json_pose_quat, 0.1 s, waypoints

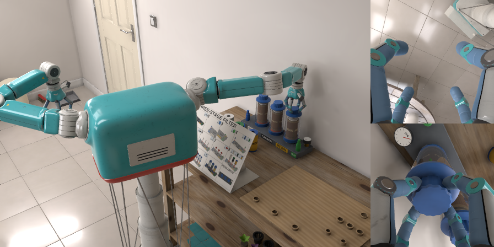R 69 -813 227, 0 0 -100, 90 44 0, 41, tips 0 -27 122, 26 0 122, 0 28 122, -28 0 122. L 354 294 347, 0 0 -100, -9 -100 0, 80, tips 0 46 123, 47 0 123, 0 -47 123, -46 0 123. Base. Camera -1408 338 1259, 80 -30 -52, -38 -92 -5
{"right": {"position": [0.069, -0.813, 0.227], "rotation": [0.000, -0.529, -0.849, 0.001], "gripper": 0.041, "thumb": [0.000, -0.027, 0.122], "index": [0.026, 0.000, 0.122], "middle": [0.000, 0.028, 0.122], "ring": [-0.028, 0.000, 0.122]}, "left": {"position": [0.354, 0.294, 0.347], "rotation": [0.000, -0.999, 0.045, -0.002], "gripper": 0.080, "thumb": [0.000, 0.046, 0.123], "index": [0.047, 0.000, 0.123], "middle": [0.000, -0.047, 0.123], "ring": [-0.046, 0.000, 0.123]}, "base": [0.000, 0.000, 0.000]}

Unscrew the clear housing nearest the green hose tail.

{"right": {"position": [0.070, -0.811, 0.229], "rotation": [-0.002, -0.149, -0.989, -0.003], "gripper": 0.027, "thumb": [0.000, -0.008, 0.114], "index": [0.000, 0.000, 0.109], "middle": [0.000, 0.001, 0.109], "ring": [-0.001, 0.000, 0.109]}, "left": {"position": [0.355, 0.295, 0.346], "rotation": [0.004, -0.999, 0.049, -0.002]}}
